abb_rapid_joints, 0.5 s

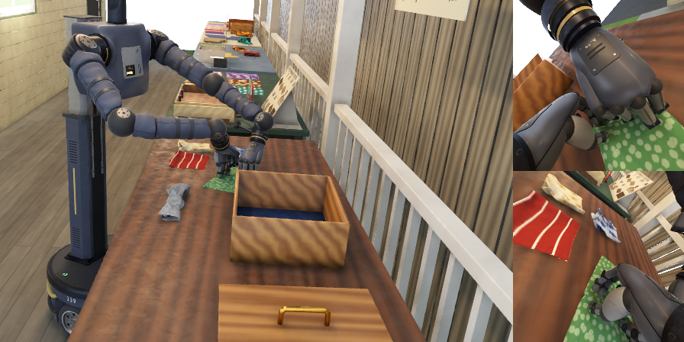R joints 53 23 -65 74 85 -64 -56, 542 -34 15, 2 -1 -100, -3 100 -1, 16, tips 15 31 124, 24 63 125, 6 60 125, -10 40 66, -21 39 59. L joints 67 -3 -74 24 101 -63 -74, 633 -33 15, -2 1 -100, -3 100 1, 15, tips 15 -30 125, 24 -61 125, 6 -59 125, -10 -40 66, -22 -39 60. Torso joints 694. Base. Camera 1338 -1705 686, -35 88 -33, 92 39 8
T_ROB_R: MoveAbsJ [53.1,23.4,-65.5,73.8,84.7,-63.6,-56.1], vmax, fine, tool0;
T_ROB_R: g_MoveTo 16.3;
T_ROB_R: Set_thumb [14.6,30.6,124.3];
T_ROB_R: Set_index [23.9,63.4,125.3];
T_ROB_R: Set_middle [6.0,60.4,125.0];
T_ROB_R: Set_ring [-9.6,40.1,65.7];
T_ROB_R: Set_little [-20.9,39.3,59.3];
T_ROB_L: MoveAbsJ [67.2,-2.9,-73.6,24.4,100.9,-62.8,-73.8], vmax, fine, tool0;
T_ROB_L: g_MoveTo 14.9;
T_ROB_L: Set_thumb [15.1,-30.3,124.8];
T_ROB_L: Set_index [23.6,-61.0,125.3];
T_ROB_L: Set_middle [6.2,-59.5,124.9];
T_ROB_L: Set_ring [-10.1,-39.9,66.1];
T_ROB_L: Set_little [-21.7,-38.9,59.6];
Set_torso [694.3];
Set_base [0.0,0.0,0.0];

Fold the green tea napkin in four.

T_ROB_R: MoveAbsJ [53.0,23.2,-65.6,73.3,84.7,-63.6,-56.4], vmax, fine, tool0;
T_ROB_R: g_MoveTo 1.4;
T_ROB_R: Set_thumb [15.0,38.2,124.4];
T_ROB_R: Set_index [23.9,54.3,125.5];
T_ROB_R: Set_middle [6.0,51.9,125.1];
T_ROB_R: Set_little [-21.5,39.4,58.9];
T_ROB_L: MoveAbsJ [67.1,-4.0,-73.3,21.9,101.3,-63.0,-75.4], vmax, fine, tool0;
T_ROB_L: g_MoveTo 0.0;
T_ROB_L: Set_thumb [15.5,-38.6,124.3];
T_ROB_L: Set_index [23.7,-51.8,125.5];
T_ROB_L: Set_middle [6.2,-52.1,124.9];
T_ROB_L: Set_ring [-10.2,-39.9,66.3];
T_ROB_L: Set_little [-21.1,-39.0,59.0];
